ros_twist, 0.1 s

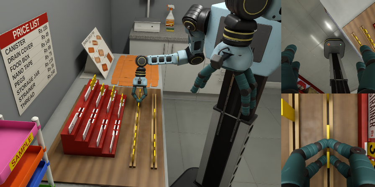R 214 -434 73, 30 25 -92, 64 -77 0, 0, tips 19 -5 129, 19 5 130, -19 7 131, -19 -8 131. L 539 134 491, 0 0 -100, 0 -100 0, 112, tips 19 66 131, 19 -66 131, -19 -66 131, -19 66 131. Base. Camera 1027 304 774, -64 -57 -51, -68 73 4

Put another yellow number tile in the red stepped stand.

right_twist: {linear: {x: -0.001, y: 0.000, z: 0.056}, angular: {x: 0.00, y: 0.00, z: 0.00}}
right_gripper: {position: 0.000}
right_thumb: {thumb_x: 0.000, thumb_y: -0.048, thumb_z: 0.021}
right_index: {index_x: 0.000, index_y: 0.071, index_z: 0.032}
right_middle: {middle_x: 0.000, middle_y: 0.067, middle_z: 0.033}
right_ring: {ring_x: 0.000, ring_y: -0.067, ring_z: 0.033}
left_twist: {linear: {x: 0.000, y: 0.000, z: 0.000}, angular: {x: 0.00, y: 0.00, z: 0.00}}
left_gripper: {position: 0.112}
left_thumb: {thumb_x: 0.000, thumb_y: 0.000, thumb_z: 0.000}
left_index: {index_x: 0.000, index_y: 0.000, index_z: 0.000}
left_middle: {middle_x: 0.000, middle_y: 0.000, middle_z: 0.000}
left_ring: {ring_x: 0.000, ring_y: 0.000, ring_z: 0.000}
cmd_vel: {linear: {x: 0.000, y: 0.000}, angular: {z: 0.00}}
